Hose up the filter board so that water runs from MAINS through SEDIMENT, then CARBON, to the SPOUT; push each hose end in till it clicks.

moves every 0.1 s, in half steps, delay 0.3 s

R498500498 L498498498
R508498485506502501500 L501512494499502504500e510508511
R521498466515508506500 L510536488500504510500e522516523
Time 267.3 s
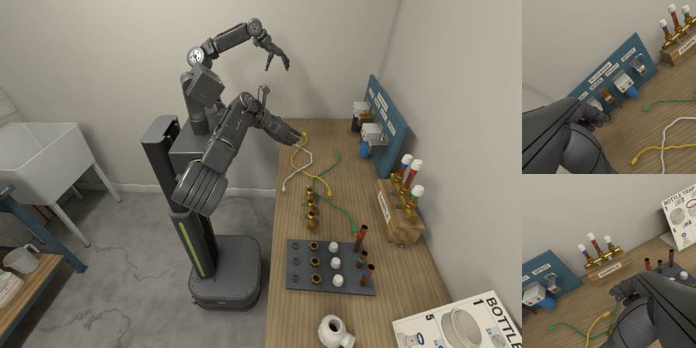C541 R518609433534553578572538442081t513490603i518589604m503590605r489590602l476588586e463590342 L516600555500600500400500506081t513510603i518411604m503410605r489410602l476412586e426586554

R541500437526514510500 L521570477497508519500
R559506408533522515500 L531600467496512527500
R568516387537526519500 L532622459495514533500
R568526376537530519500 L527632453495516535500e559506517
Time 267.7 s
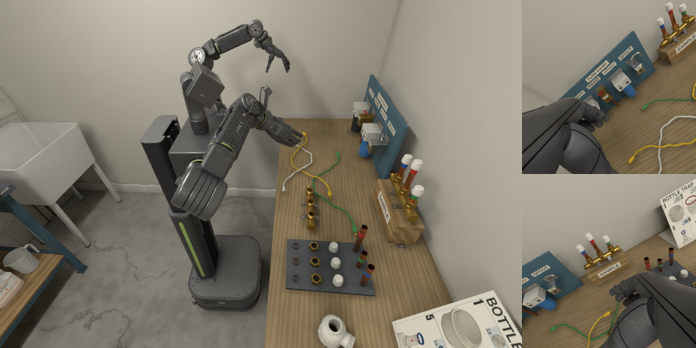C541 R521608429535549580569544442081t513490603i518589604m503590605r489590602l476588586e463593339 L518605554495600499400495508081t513510603i518411604m503410605r489410602l476412586e428587557

R562536373535530519500 L517634451495516535500e559506515
R552544373531532518500 L507636450493516533500e559510515
R542550372527532518500 L498634448491516534500e559514517
R534556374525534518500 L490636447491516532500e561518517
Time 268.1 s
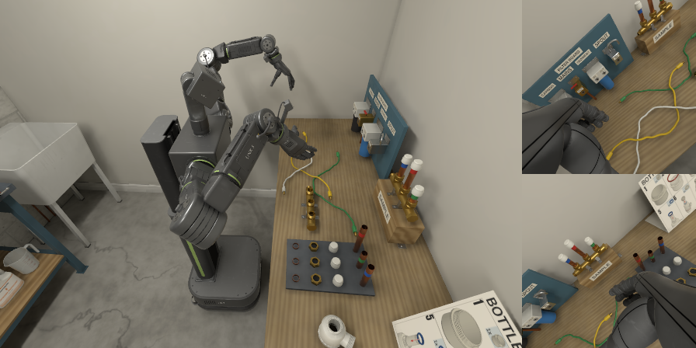C541 R533611410543536583555562444081t513490603i518589604m503590605r489590602l476588586e460607330 L522625547476597498404477517081t513510603i518411604m503410605r489410602l476412586e438589560

R527562373521534519500 L483634444491516532500e561520517
R519566374519534517500 L475632443490516530500e559526517
R512568375517534518500 L465628441488516530500e559528517
R502572376515534518500 L456624438486516528500e557534518
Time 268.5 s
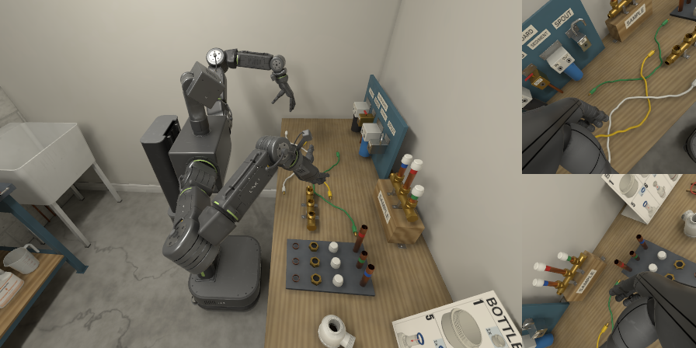C541 R540620389554529579538575446081t513490603i518589604m503590605r489590602l476588586e454619324 L521647538458591496412461527081t513510603i518411604m503410605r489410602l476412586e447591563

R494574378513534518500 L448620437484514527500e555536516
R486574379511534517500 L442616434484512527500
R478574382511534517500 L435610433482510525500
R470576383509534519500 L431606429482508525500
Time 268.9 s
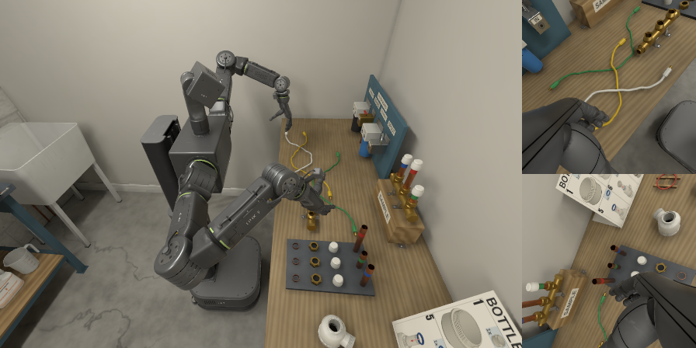C541 R542632369565528570520583448081t513490603i518589604m503590605r489590602l476588586e447629321 L515668528443582495423449537081t513510603i518411604m503410605r489410602l476412586e457596566

R462574384507534519500 L425600428479504523500
R455574387505534519500 L420594425477500522500e541556516
R447570389503534520500 L416586424475494520500e535558515
R439568392503534520500e443532509 L411580420472490518500e531562516
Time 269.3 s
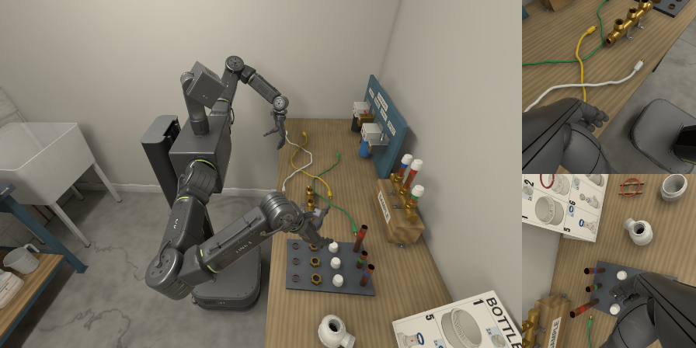C541 R539644349574532559502587451081t513490603i518589604m503590605r489590602l476588586e438639320 L504685517431572490433443547081t513510603i518411604m503410605r489410602l476412586e465604569

R431564393501534518500e437518511 L411572416471480521500e527568516
R424562396501532518500e433502512 L412566414469470521500e519574517
R418556399499532520500e431492514 L421560419471458521500e511574517
R412552402497532521500e432482516 L432552427473448520500e502568516
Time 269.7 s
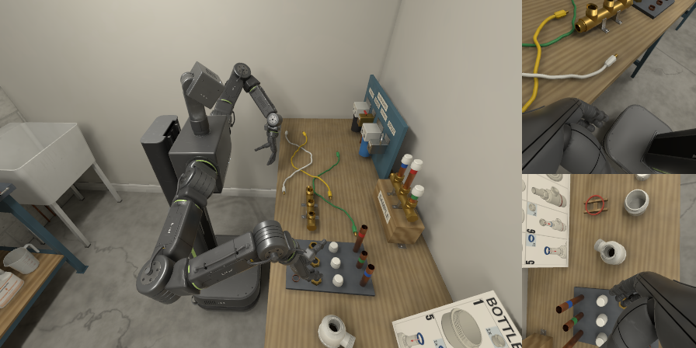C541 R531656330580539545484588455081t513490603i518589604m503590605r489590602l476588586e429646321 L490699503424561477437442552081t513510603i518411604m503410605r489410602l476412586e471614571

R407546405495532521500e430474519 L447546441479442521500
R401542408495532521500e430464521 L461542455483440523500
R394536413495532521500e433454522 L471542470489438524500
R390530415493532521500e435440528 L479542483493438523500
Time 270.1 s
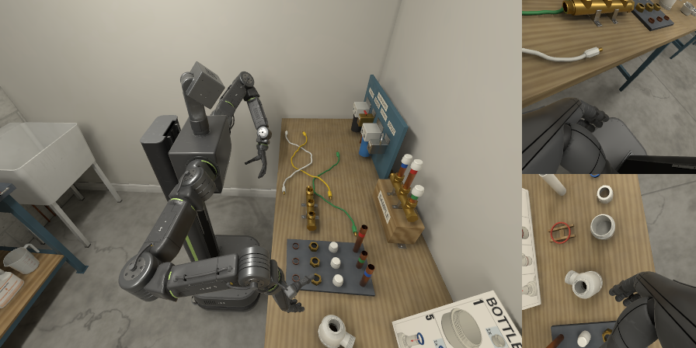C541 R517665313582548530466584458081t513490603i518589604m503590605r489590602l476588586e418644324 L479707489427546449432442545081t513510603i518411604m503410605r489410602l476412586e472625574

R385524418491532522500e438428532 L481544495498438525500
R383516422491532522500e445416535 L484546502502440526500
R393508433491528520500e458418533 L481548511504440528500
R411502449492522517500e470428529 L482552517504442530500e477540508
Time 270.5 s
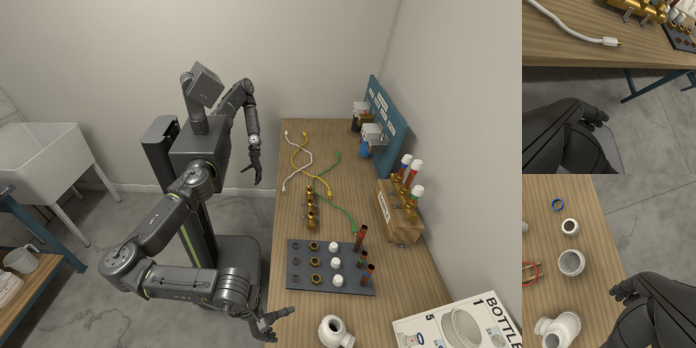C541 R500671298580558514450578463081t513490603i518589604m503590605r489590602l476588586e407636328 L476714484444534425428434524081t513510603i518411604m503410605r489410602l476412586e471632575

R440500466494514511500e485450518 L479554521506444529500e438550517
R467500483497508507500 L476554526506446529500e406554520
L472548527508454527500e403544517
L477536522507466521500
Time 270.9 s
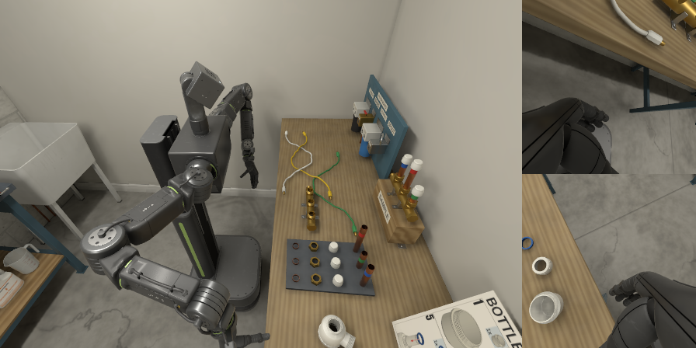C541 R485673288575566501438571468081t513490603i518589604m503590605r489590602l476588586e401624333 L474722486466528410436423500081t513510603i518411604m503410605r489410602l476412586e467639576

L482524513504478516500
L489518508501484510500
L493514505501488508500
R500498502 L494510503
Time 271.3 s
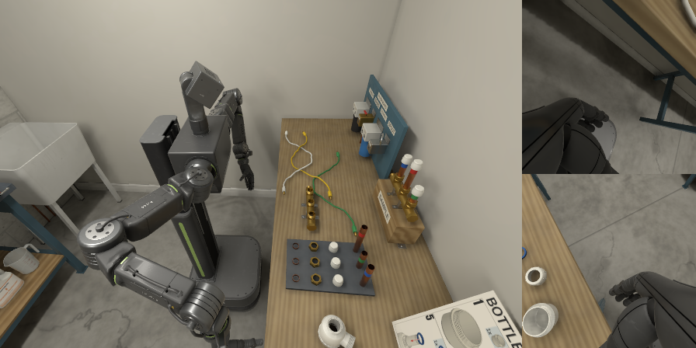C541 R483673287575567499437571468081t513490603i518589604m503590605r489590602l476588586e401622333 L470728489483528406448416484081t513510603i518411604m503410605r489410602l476412586e454645578

hold
hold
hold
hold
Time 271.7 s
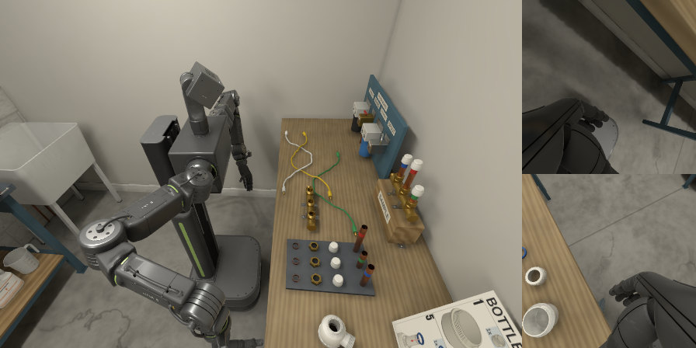C541 R483673287575567499437571468081t513490603i518589604m503590605r489590602l476588586e401623333 L469730490487528405452414481081t513510603i518411604m503410605r489410602l476412586e451647579

hold
R500496502 L500496500e500496500
R500488502e500488500 L500488500e500488500
R500476502e500476500 L500476500e500476500
R500462500e500462500 L500462502e500462500
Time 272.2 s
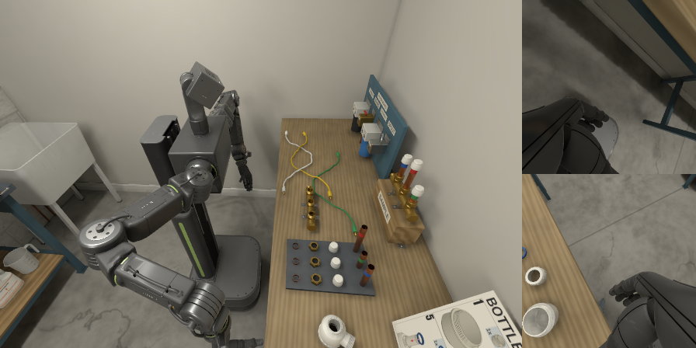C541 R483673287575567499437571468081t513490603i518589604m503590605r489590602l476588586e401623333 L469730490487528405452414481081t513510603i518411604m503410605r489410602l476412586e451647579

R500450500e500450500 L498450502e502450500
R498438500e500444500 L498438502e516436500
R498428502e500440502 L498428502e536422499
R500434502e500442500 L500434502e528428498
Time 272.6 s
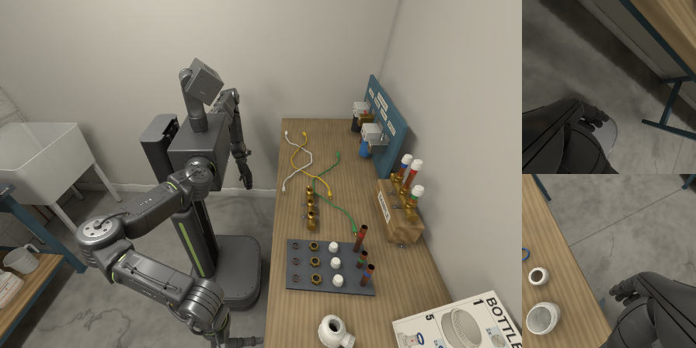C541 R483668287575567499437571468081t513490603i518589604m503590605r489590602l476588586e401618333 L469725490487528405452414481081t513510603i518411604m503410605r489410602l476412586e451641579

R500440502e500444500 L502440502e516436500
R500444500e500446500 L500446502e504444499
R500442500e500446500 L498444500e504444499
R500444500e500446500 L498446500e500446500
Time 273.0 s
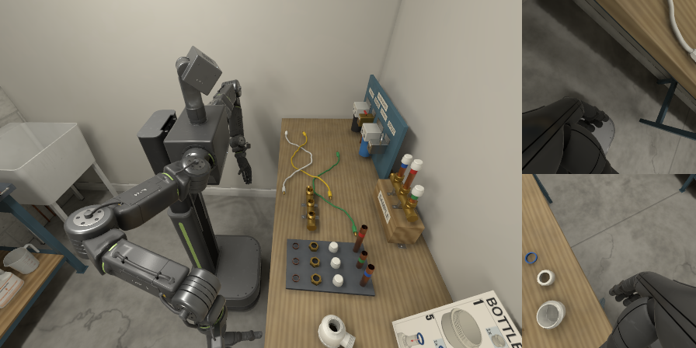C541 R483657287574567499437570468081t513490603i518589604m503590605r489590602l476588586e401608333 L469714490487528405452414481081t513510603i518411604m503410605r489410602l476412586e456630578

R500446502e500446500 L498446500e498448500
R500446502e500446500 L500446502e500446500
R498446502e500446500 L500446502e498446500
R498444500e500446500 L500446502e500444500
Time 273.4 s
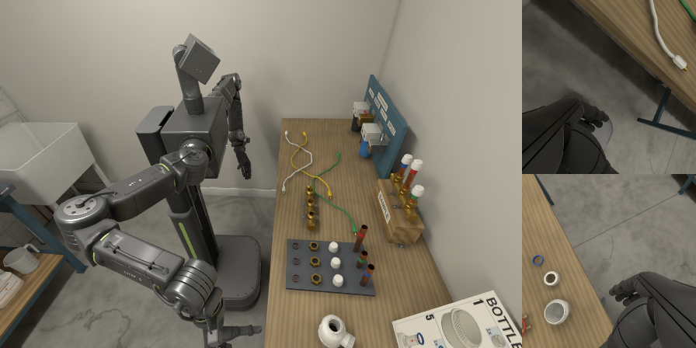C541 R483648287575567499437571468081t513490603i518589604m503590605r489590602l476588586e401599333 L469705490487528405452414481081t513510603i518411604m503410605r489410602l476412586e456621578

R498446500e500446500 L500448502e496448501
R500446500e500446500 L500446500e498448500
R500446502e500446500 L500446500e500446500
R500446502e500446500 L500446500e500446500
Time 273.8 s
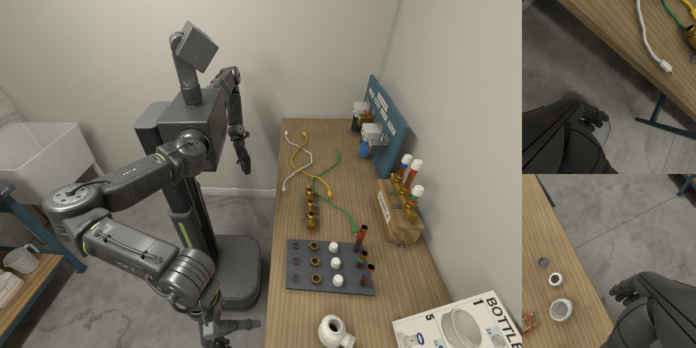C541 R483639287575567499437571468081t513490603i518589604m503590605r489590602l476588586e401591333 L469697490487528405452414481081t513510603i518411604m503410605r489410602l476412586e456612578

R500446502e500446500 L500446502e500446500
R500444500e500444500 L498444502e502444500
R500444500e500444500 L498444502e500444500
R500444500e500444500 L498446500e500446500
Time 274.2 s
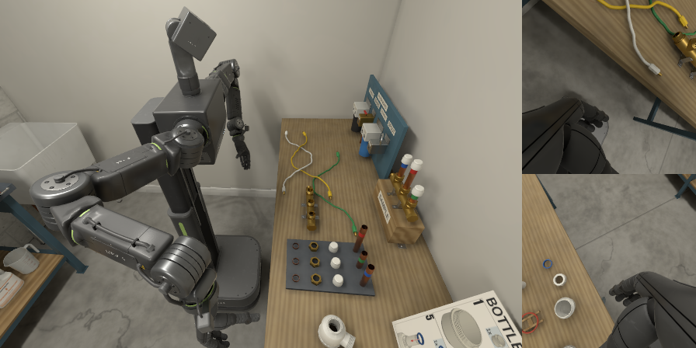C541 R483631287575567499437571468081t513490603i518589604m503590605r489590602l476588586e401582333 L469688490487528405452414481081t513510603i518411604m503410605r489410602l476412586e456604578

R500448502e500448500 L500450500e492452501
R498458502e500450500 L500458500e470464502
R498470502e500460500 L500470502e464476501
hold
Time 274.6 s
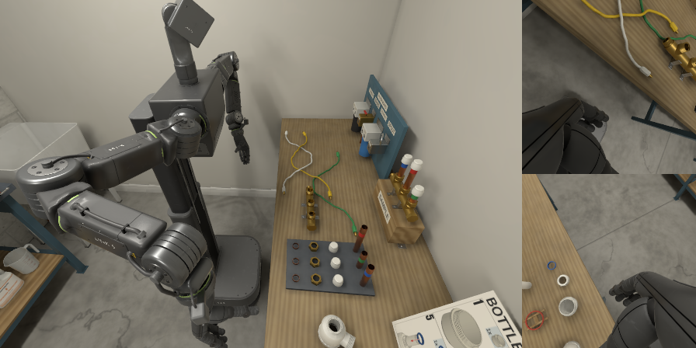C541 R483622287575567499437571468081t513490603i518589604m503590605r489590602l476588586e401573333 L469679490487528405452414481081t513510603i518411604m503410605r489410602l476412586e456595578

hold
hold
hold
hold
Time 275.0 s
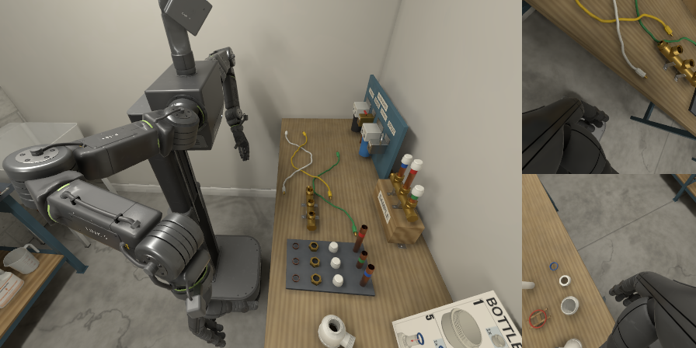C541 R483619287575567500437571468081t513490603i518589604m503590605r489590602l476588586e401568333 L469676490487528405452414481081t513510603i518411604m503410605r489410602l476412586e451592579

hold
hold
B501501502
B504505509
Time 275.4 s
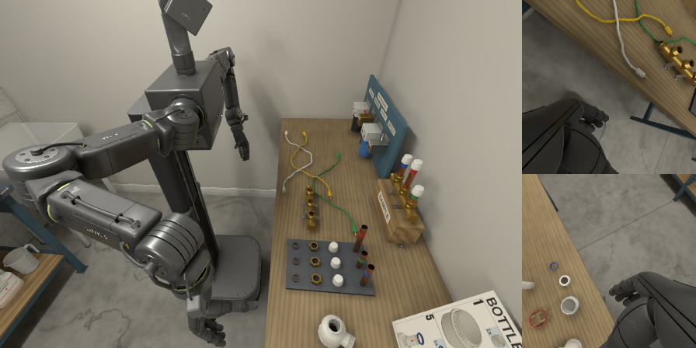C541 R483618287575567500437571468081t513490603i518589604m503590605r489590602l476588586e401568333 L469676490487528405452414481081t513510603i518411604m503410605r489410602l476412586e451592579

B509511518
B514518527
B519524535
B523529544
B526534552
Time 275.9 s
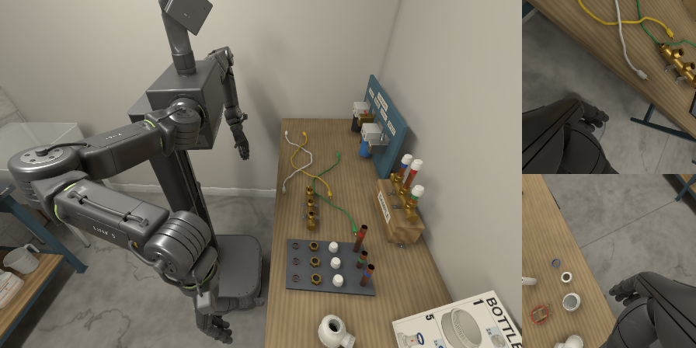C541 R490619291575566502438571466081t513490603i518589604m503590605r489590602l476588586e409568336 L470675493490529405453414479081t513510603i518411604m503410605r489410602l476412586e449592583

B529538559
B532543566
B535547572
B537551576
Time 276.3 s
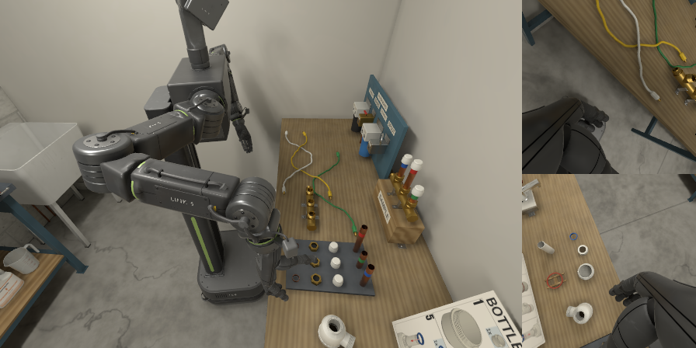C541 R521618314574567512443571458081t513490603i518589604m503590605r489590602l476588586e437568348 L475676511503528404456414473081t513510603i518411604m503410605r489410602l476412586e440592598

B539553580
L499500504 B540555583
B541557586
B541558587
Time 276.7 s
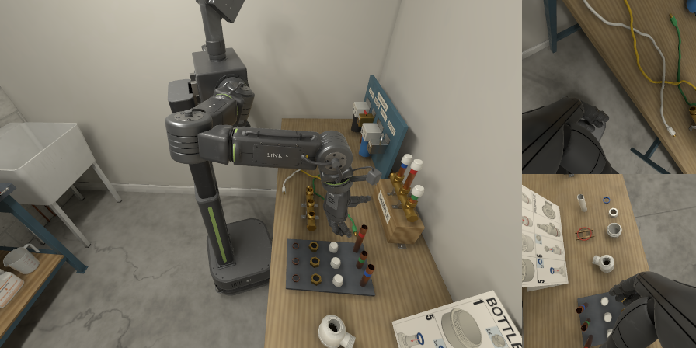C541 R563619356569567527453571447081t513490603i518589604m503590605r489590602l476588586e474568372 L476675539523528407463414465081t513510603i518411604m503410605r489410602l476412586e424592618

B541558587
B541557585
B540556584
B539554581
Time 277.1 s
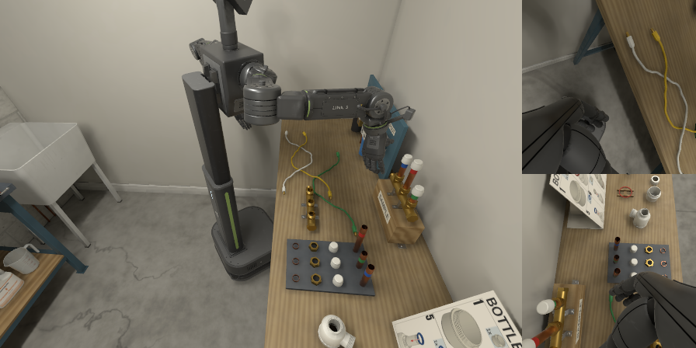C541 R600619416561567543467570437081t513490603i518589604m503590605r489590602l476588586e509568410 L470676572545528415472414457081t513510603i518411604m503410605r489410602l476412586e400592636

B537551577
B535548572
B533544567
B530540561
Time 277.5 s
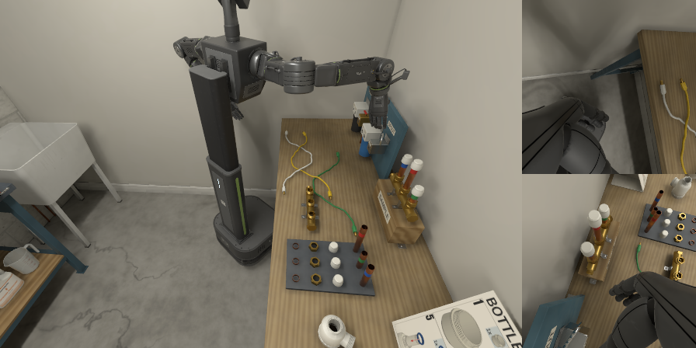C541 R620618481549567556483570431081t513490603i518589604m503590605r489590602l476588586e533568453 L457676602564528428483414452081t513510603i518411604m503410605r489410602l476412586e374592647

B526535554
B523530546
B519524538
B515518529
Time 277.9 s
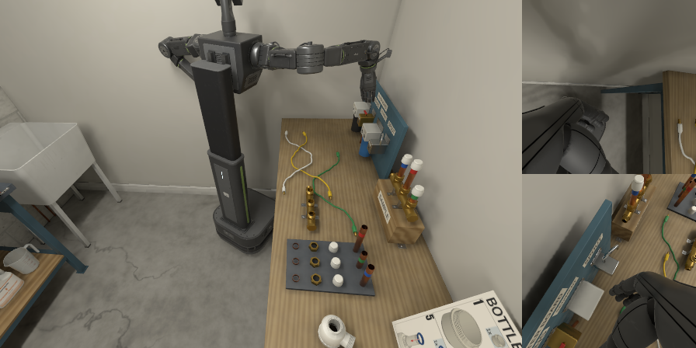C541 R624618534538567564496570429081t513490603i518589604m503590605r489590602l476588586e544568488 L441676623576528441493414449081t513510603i518411604m503410605r489410602l476412586e353592651

B510512520
B506507511
hold
hold
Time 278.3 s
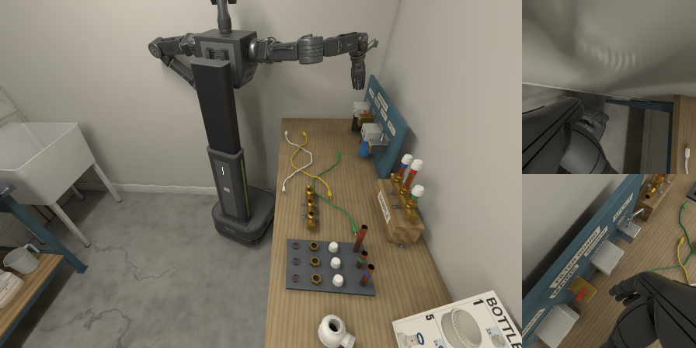C541 R622618563531567568503570429081t513490603i518589604m503590605r489590602l476588586e547568506 L431676632582528450498414449081t513510603i518411604m503410605r489410602l476412586e342592651

hold
hold
hold
hold
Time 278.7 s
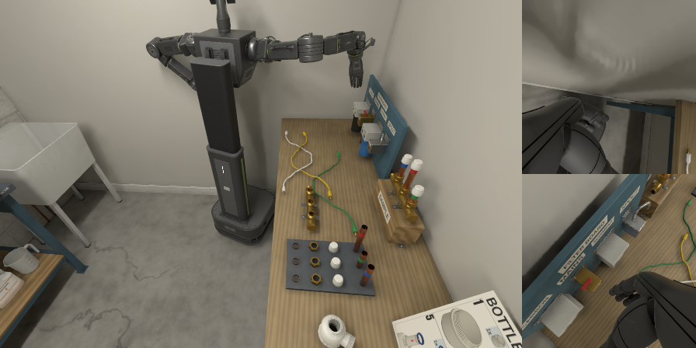C541 R622618565530567568504571429081t513490603i518589604m503590605r489590602l476588586e547568508 L430675633582528451499414449081t513510603i518411604m503410605r489410602l476412586e342592651

hold
Ri501500500r500493501l500499501
Rm501500500r500468497l501483506
Ri502500500m502500500r501447475l505456499
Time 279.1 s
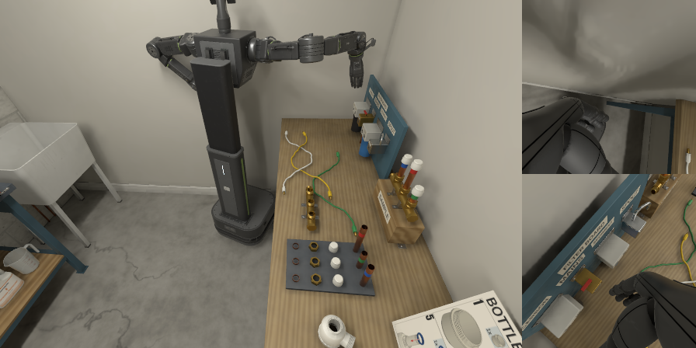C541 R622618566530567568504571429081t513490603i518589604m503590605r489590602l476588586e547568508 L431675633582528451499414449081t513510603i518411604m503410605r489410602l476412586e342592651

Rr502455458l506447476
Rr501477462l504465460
Rr501495479l502487468
Rl500500485
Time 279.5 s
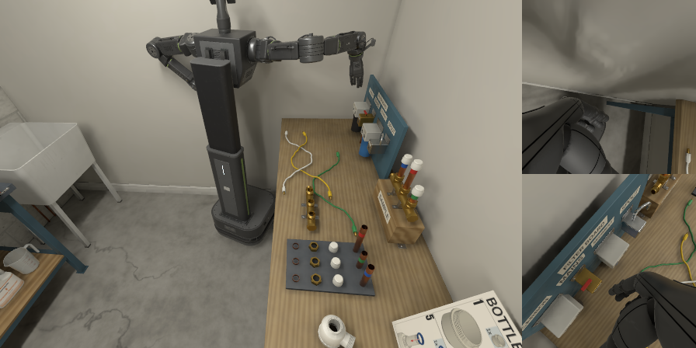C541 R622618565530567568504571429081t513490603i519589604m505590605r491545590l480556590e547568508 L431675633582528451499414449081t513510603i518411604m503410605r489410602l476412586e342592651

Rl501500497
R495508493t500505501i500492501m500494500r500501496l500501497
R487526482498496498500t500511501i500486501m500489500
R479544469491486495500t500511501i500486501m500488500
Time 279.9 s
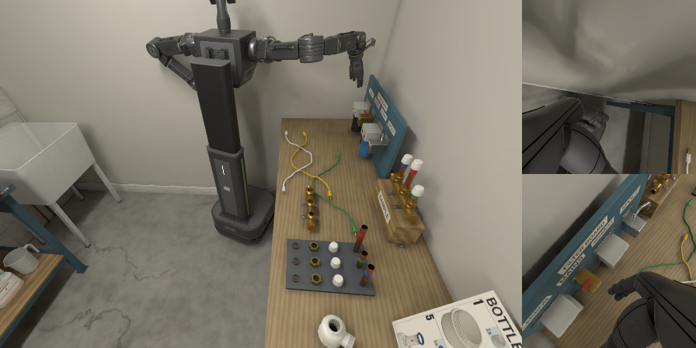C541 R622618565530567568504571429081t513489603i520589604m505590605r492533559l482532553e547568508 L431675633582528451499414449081t513510603i518411604m503410605r489410602l476412586e342592651

R474558459481472493500t500513500i500489500m500488500r500500499
R471566454474458488500t500512500i500489500m500488500
R471572454468450487500t500512500i500490500m500488500
R473576455468448487500t500503500i500500499m500495500
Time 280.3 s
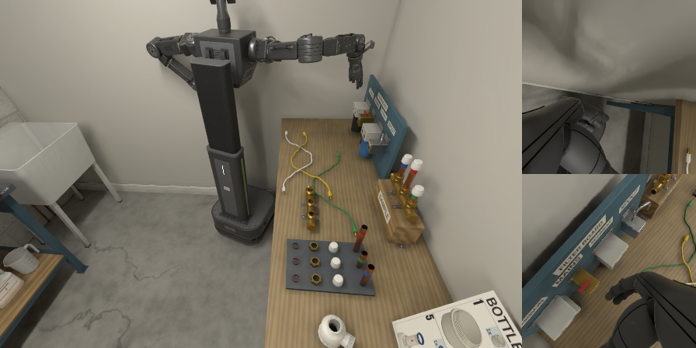C541 R620623562528568568508569428064t513500605i520575606m505578605r492534556l482533550e544568506 L431675633582528451499414449081t513510603i518411604m503410605r489410602l476412586e342592651

R475578455468446487500t501514498i500494499m500494499r500500499l500500499
R477580457468446487500t500501500i500497500m500498500r500499500l501500500
R477584457467446485500t500504500i500496500m500496500r500500501l501500500e491504493
R477586457469446484500t500513497i499493499m500492498r500500499
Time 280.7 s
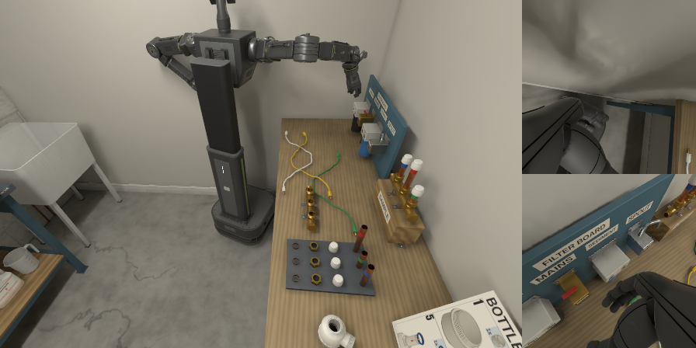C541 R615635555516577562533555423043t513511605i520567605m505567605r492534555l482533550e541567504 L431675633582528451499414449081t513510603i518411604m503410605r489410602l476412586e342592651

R477590455471446484500t503533489i499484496m500484495r500500498l500500498
R477592455471444484500t500503500i500498500m500498500r500500499l499500500
R475594453473444484500t499488503i501506501m500506502r500500501l500500501
R475598453473444482500t498480505i501510502m500509503
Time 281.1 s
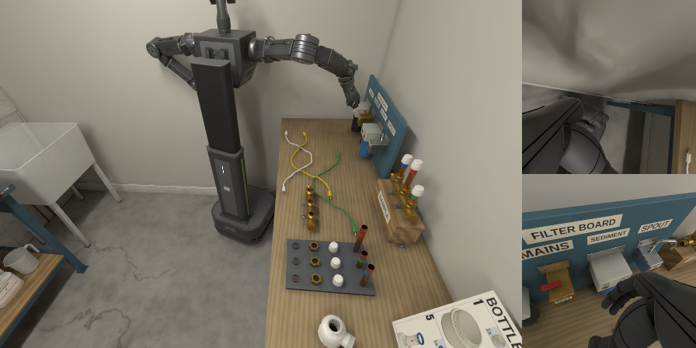C541 R612649547506586551560537429024t513523603i519559605m505559604r492534555l483533550e540568504 L431675633582528451499414449081t513510603i518411604m503410605r489410602l476412586e342592651

R473602452475444482500
R473606454475446480500
R473612455476446477500
R476620463478446475500
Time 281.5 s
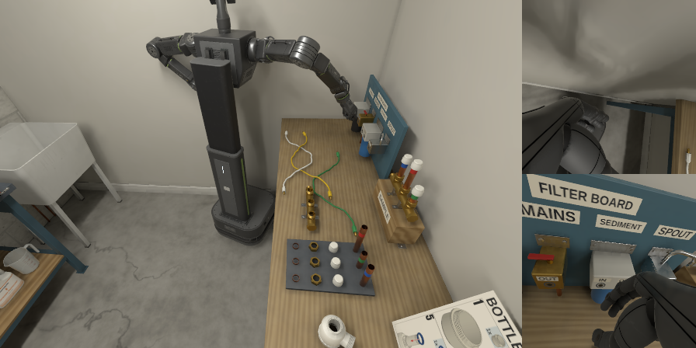C541 R608665539501592538583521448030t513519604i520561605m505561605r492534556l482533550e540573502 L431675633582528451499414449081t513510603i518411604m503410605r489410602l476412586e342592651

R480626475478444475500
R484620488481454479500e449636500
R491602497486468486500e451628509
R495570505e457602512
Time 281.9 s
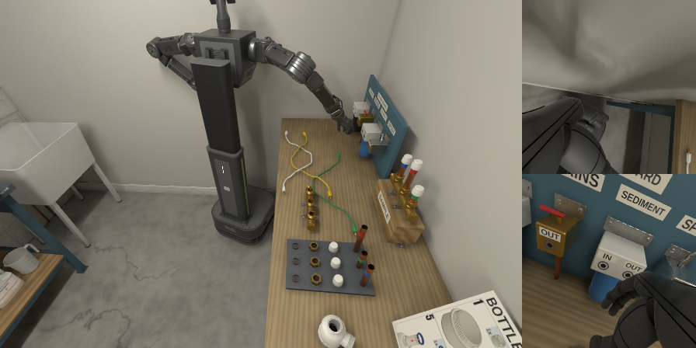C541 R604684531503596527596504474033t512517604i520562605m505562605r492534556l482533550e533591499 L431675633582528451499414449081t513510603i518411604m503410605r489410602l476412586e342592652

R499538506e471562510
R499516504
hold
hold
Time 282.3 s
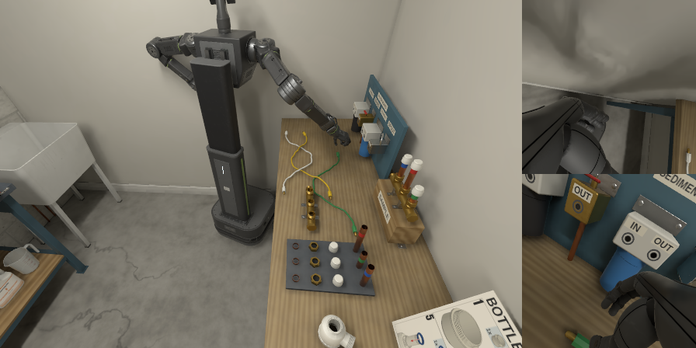C541 R603699530507598520599495491033t512517604i520562605m505562605r492534556l482533550e526609500 L431675633582528451499414449081t513510603i518411604m503410605r489410602l476412586e342592652

hold
hold
R502498500 B499501501
R506498497 B498503502
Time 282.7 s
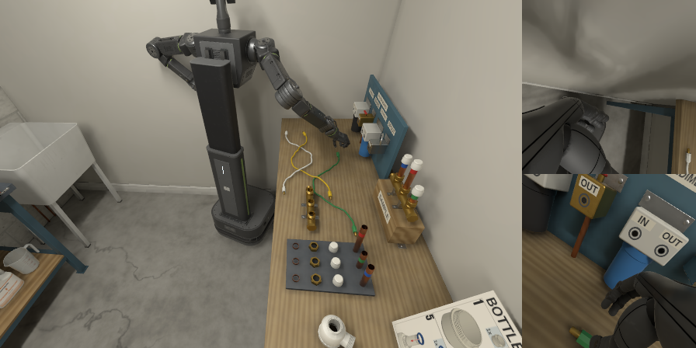C541 R603701531507598520599495491033t512517604i520562605m505562605r492534556l482533550e526610501 L430675633582528451499414449081t513510603i518411604m503410605r489410602l476412586e342592651

R511498494 B497505503
R513498492500502500500 B496507504
R517498489 B495508505
R522498487500504500500 B494510506
R528498484e517502508 B493512507
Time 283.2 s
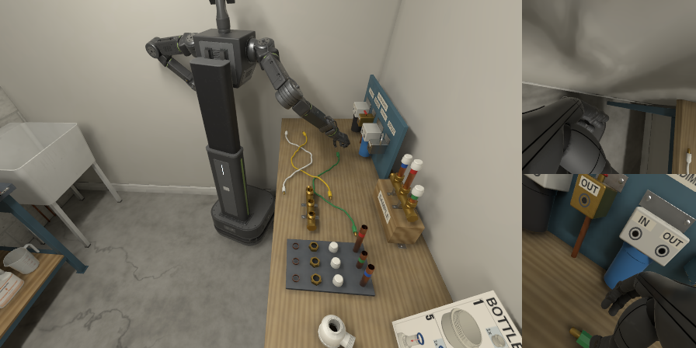C541 R603701531507598520600495492033t512517604i520562605m505562605r492534556l482533550e526609501 L429675633582528451499414449081t513510603i518411604m503410605r489410602l476412586e339592650

R530500483500504500500e515506508 B492513507
R532498481500504500500e516508510 B491513508
R532498481500504500500e518506509 B491514508
R533498479500504500500e518506511 B492514509
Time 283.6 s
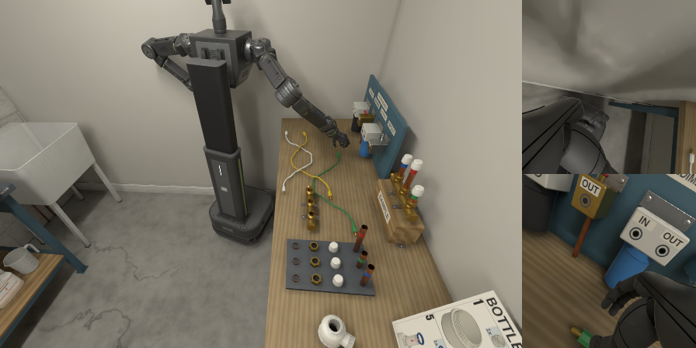C541 R603701531506598520600495492033t512517604i520562605m505562605r492534556l482533550e525609504 L423675632583528453500414449081t513510603i518411604m503410605r489410602l476412586e332592648

R534500481500504498500e518508511 B492514508
R534498483498504498500e516510512 B492513508
R532500483498504500500e514510512 B492513507
R528498484500504500500e512510510 B493511507
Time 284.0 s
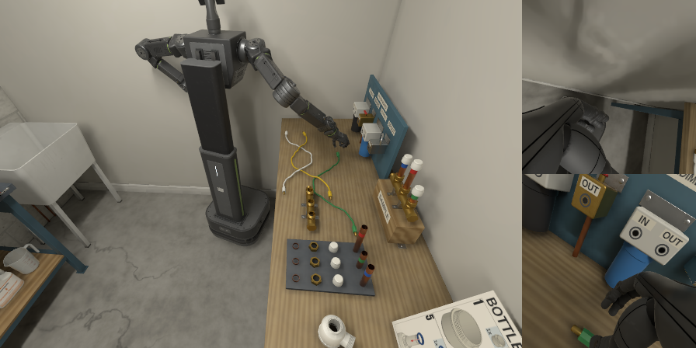C541 R602700531506598521600495492033t512517604i520562605m505562605r492534556l482533550e523610507 L414675630585528455501414449081t513510603i518411604m503410605r489410602l476412586e324592645

R526500486500504500500e512510510 B494510506
R522500487e509510509 B495508505
R519500491 B496507504
R513500494500502500500 B497504503
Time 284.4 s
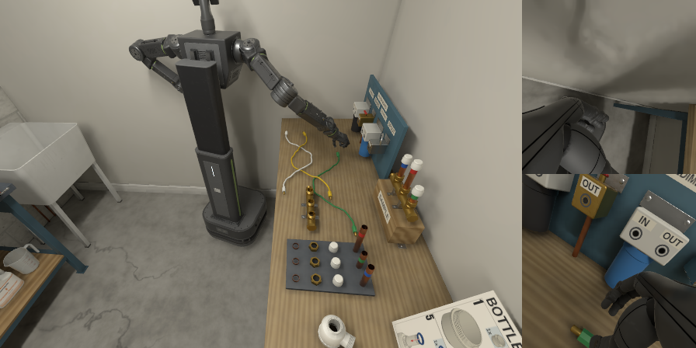C541 R602700531506598520600495492033t512517604i520562605m505562605r492534556l482533550e521611509 L407675629585528456502414449081t513510603i518411604m503410605r489410602l476412586e317592642

R510500497 B498502501
hold
hold
R500500500
